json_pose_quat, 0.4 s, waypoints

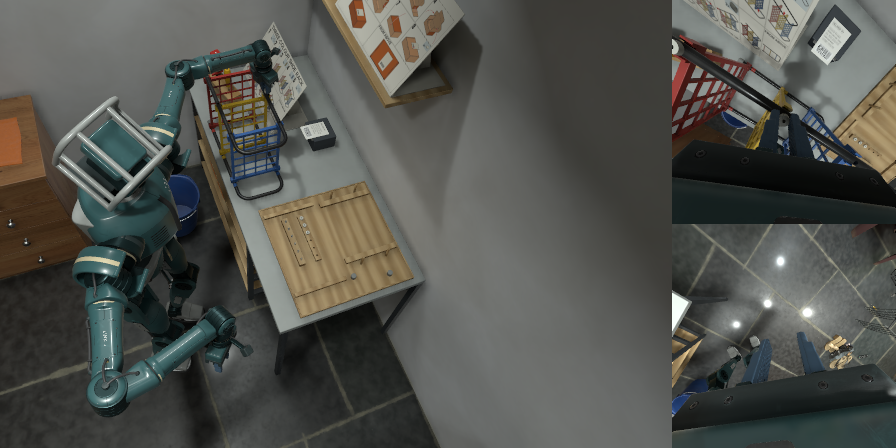R 367 -345 366, 3 -27 -96, -16 -95 26, 36. L 281 733 360, 8 12 -99, 80 -60 0, 14. Base. Camera 537 -702 1854, 6 51 -86, 98 13 14
{"right": {"position": [0.367, -0.345, 0.366], "rotation": [0.132, 0.988, -0.075, 0.024], "gripper": 0.036}, "left": {"position": [0.281, 0.733, 0.360], "rotation": [0.034, -0.893, -0.445, -0.064], "gripper": 0.014}, "base": [0.000, 0.000, 0.000]}

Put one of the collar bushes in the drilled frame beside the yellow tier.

{"left": {"position": [0.281, 0.733, 0.353], "gripper": 0.000}}
